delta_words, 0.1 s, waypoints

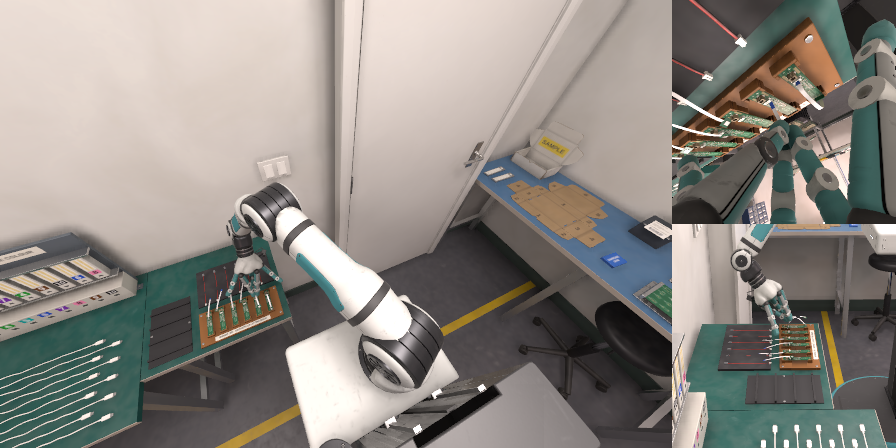R -306 856 367, 15 79 -60, 29 -61 -73, 0, tips 0 -5 150, 99 -32 140, 6 5 151, -6 5 151, -99 -32 140. Base. Camera 1731, 0 77 63, 100 0 0

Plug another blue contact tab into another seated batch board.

R left 2 down 4 near 6 tipaway 2 tipleft 2t500510495i504499496m493493496r507493496l496498496 B500501500
